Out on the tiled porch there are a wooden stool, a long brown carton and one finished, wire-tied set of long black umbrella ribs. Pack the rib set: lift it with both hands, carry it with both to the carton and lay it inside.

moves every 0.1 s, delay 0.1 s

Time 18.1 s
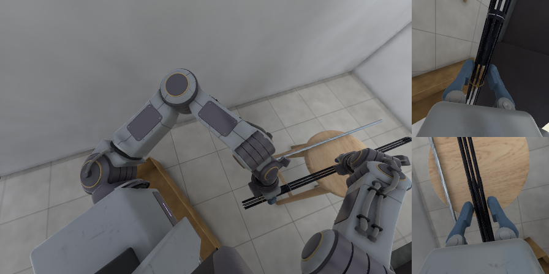C569 R623622273548587514534496406025e550562223 L552622246537583459530448420022e487567305

B498502497
B494507490
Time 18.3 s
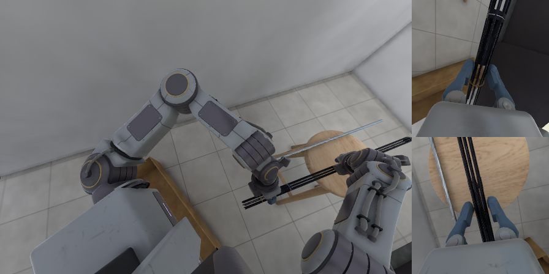C569 R623622273548587514534496406025e550562223 L552622246537583459529448420022e487567305

B487516480
B480525469
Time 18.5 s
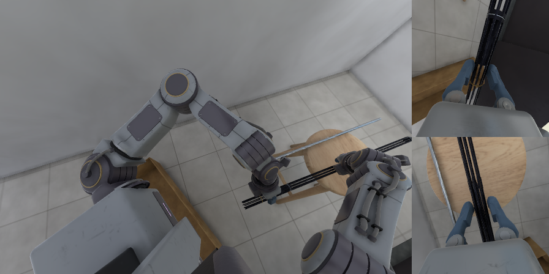C569 R623622273548587514534496406025e550562224 L552622246537583459529448420022e486567305

B473533459
B468540450
